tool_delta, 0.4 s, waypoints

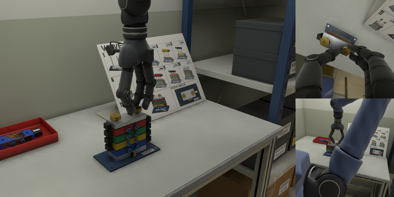R -32 282 694, 0 100 0, 47 0 88, 28, tips 0 -26 176, 15 25 178, -15 25 178. Base. Camera 427, 0 36 93, 100 0 0

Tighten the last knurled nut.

R498501500500500412501t500500500i500499500m500500500 B500500500
